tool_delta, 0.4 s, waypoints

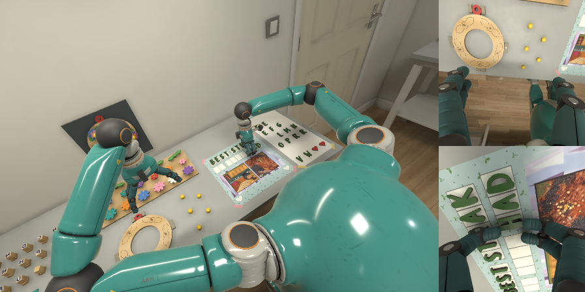R 19 711 679, 1 100 -1, 32 -1 -95, 28, tips 0 -24 129, 12 22 130, -12 20 130. L -274 482 332, 1 100 0, 83 -1 56, 126, tips 0 75 145, 12 -74 147, -12 -74 147. Base. Camera 717, -12 69 71, 99 17 0

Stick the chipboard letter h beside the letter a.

R500500504500500500498t500501500i500499500m500500500 L500500500 B500500500
